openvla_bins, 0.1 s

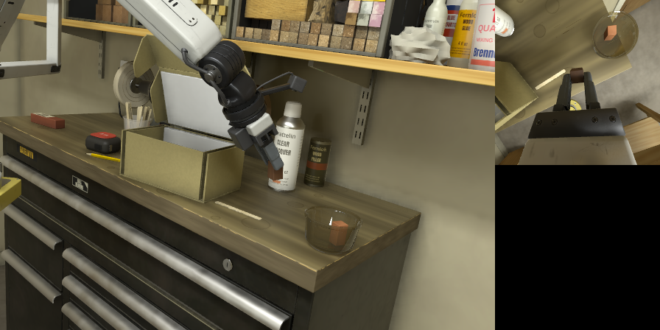R 43 -9 779, 43 76 49, 47 28 -84, 19. Camera 321, 12 -96 -26

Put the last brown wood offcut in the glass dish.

141 136 120 129 131 128 47
